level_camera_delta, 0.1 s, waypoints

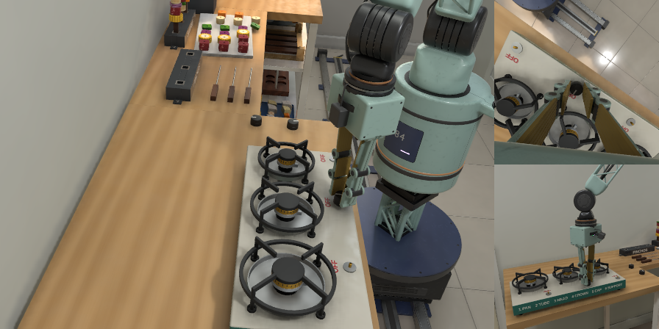R 244 650 824, 0 100 0, 39 0 -92, 30. Base. Camera 743, 4 59 81, 100 -7 0

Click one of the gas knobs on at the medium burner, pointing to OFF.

R500519500500500500492 B500500500
